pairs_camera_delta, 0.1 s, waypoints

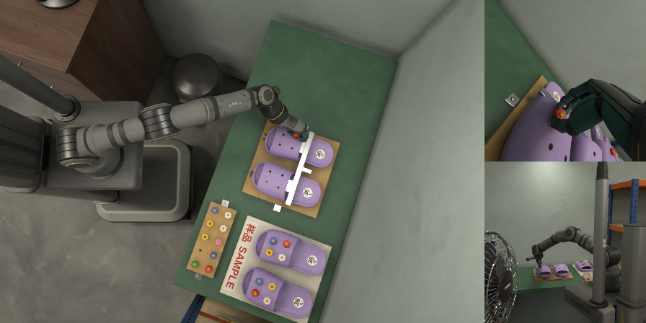R 183 -87 1178, 17 41 90, 87 36 -32, 18, tips 13 20 104, 20 50 105, 3 51 104. Base. Camera 1236, 0 -15 -99

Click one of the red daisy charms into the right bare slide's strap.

position x=-4 y=-7 z=-20 rotation rx=-0.6 ry=-0.1 rz=-0.4 grip=+13 thumb thumb_x=+0 thumb_y=-7 thumb_z=+0 index index_x=+0 index_y=+10 index_z=+0 middle middle_x=+0 middle_y=+10 middle_z=+0 | base forward=+0 left=+0 turn_left=+0.0
